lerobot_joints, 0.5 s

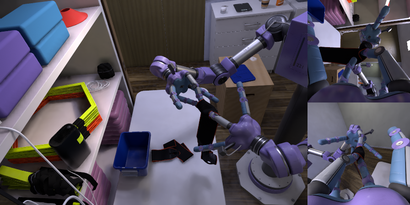R joints 53 15 72 141 -123 138, 687 -133 552, 0 99 -14, 49 -12 -86, 0, tips 0 -11 182, 116 0 177, 0 7 182, -116 0 177. L joints 48 -7 79 115 -114 -158, 674 -61 527, 0 -99 -14, 61 -11 78, 24, tips 0 22 179, 146 0 157, 0 -22 179, -146 0 158. Camera 1078 303 1140, -30 -66 -69, -83 54 -15
{"right_j1.pos": 52.6, "right_j2.pos": 15.3, "right_j3.pos": 72.4, "right_j4.pos": 140.6, "right_j5.pos": -122.9, "right_j6.pos": 137.9, "right_grip.pos": 0, "right_thumb_x.pos": 0.0, "right_thumb_y.pos": -11.2, "right_thumb_z.pos": 182.2, "right_index_x.pos": 115.5, "right_index_y.pos": 0.0, "right_index_z.pos": 176.9, "right_middle_x.pos": -0.3, "right_middle_y.pos": 6.8, "right_middle_z.pos": 182.3, "right_ring_x.pos": -115.6, "right_ring_y.pos": 0.0, "right_ring_z.pos": 176.9, "left_j1.pos": 47.5, "left_j2.pos": -6.5, "left_j3.pos": 79.4, "left_j4.pos": 114.9, "left_j5.pos": -114.5, "left_j6.pos": -157.5, "left_grip.pos": 12, "left_thumb_x.pos": 0.0, "left_thumb_y.pos": 21.6, "left_thumb_z.pos": 178.6, "left_index_x.pos": 146.1, "left_index_y.pos": 0.0, "left_index_z.pos": 157.5, "left_middle_x.pos": 0.1, "left_middle_y.pos": -22.1, "left_middle_z.pos": 179.0, "left_ring_x.pos": -146.0, "left_ring_y.pos": 0.0, "left_ring_z.pos": 157.6}

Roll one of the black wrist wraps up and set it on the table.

{"right_j1.pos": 52.6, "right_j2.pos": 15.4, "right_j3.pos": 72.4, "right_j4.pos": 140.6, "right_j5.pos": -122.9, "right_j6.pos": 137.9, "right_grip.pos": 0, "right_thumb_x.pos": 0.0, "right_thumb_y.pos": 3.9, "right_thumb_z.pos": 173.8, "right_index_x.pos": 115.1, "right_index_y.pos": 0.0, "right_index_z.pos": 177.1, "right_middle_x.pos": 0.2, "right_middle_y.pos": -10.7, "right_middle_z.pos": 173.3, "right_ring_x.pos": -115.3, "right_ring_y.pos": 0.0, "right_ring_z.pos": 177.0, "left_j1.pos": 47.5, "left_j2.pos": -6.5, "left_j3.pos": 79.4, "left_j4.pos": 114.9, "left_j5.pos": -114.5, "left_j6.pos": -157.5, "left_grip.pos": 12, "left_thumb_x.pos": 0.0, "left_thumb_y.pos": 21.5, "left_thumb_z.pos": 178.9, "left_index_x.pos": 146.1, "left_index_y.pos": 0.0, "left_index_z.pos": 157.4, "left_middle_x.pos": 0.1, "left_middle_y.pos": -21.4, "left_middle_z.pos": 179.1, "left_ring_x.pos": -146.5, "left_ring_y.pos": 0.0, "left_ring_z.pos": 157.6}
